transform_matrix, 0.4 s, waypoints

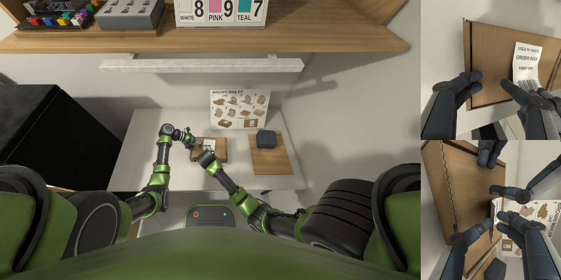R 488 15 118, 80 0 -59, 59 6 80, 6, tips 0 -5 144, 12 19 146, -12 17 146. L 521 93 101, 4 -35 -94, -5 -94 34, 30, tips 0 25 146, 12 -23 146, -12 -22 146. Base. Head 0 60. Camera 98 -1 925, 50 0 -87, 0 -100 0
right matrix: -0.037 0.593 0.804 0.488 0.998 0.064 -0.001 0.015 -0.052 0.803 -0.594 0.118; gripper: 0.006; thumb: 0.000 -0.005 0.144; index: 0.012 0.019 0.146; middle: -0.012 0.017 0.146
left matrix: 0.998 -0.053 0.036 0.521 -0.037 -0.938 -0.345 0.093 0.052 0.343 -0.938 0.101; gripper: 0.030; thumb: 0.000 0.025 0.146; index: 0.012 -0.023 0.146; middle: -0.012 -0.022 0.146
base: 0.000 0.000 0.000
head: -0.002 1.046

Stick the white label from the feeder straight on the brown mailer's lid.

right matrix: 0.041 0.618 0.785 0.484 0.999 -0.023 -0.035 0.015 -0.003 0.786 -0.619 0.100
left matrix: 0.998 -0.050 0.026 0.532 -0.041 -0.966 -0.255 0.079 0.038 0.254 -0.967 0.121; gripper: 0.054; thumb: 0.000 0.027 0.146; index: 0.012 -0.037 0.147; middle: -0.012 -0.051 0.147
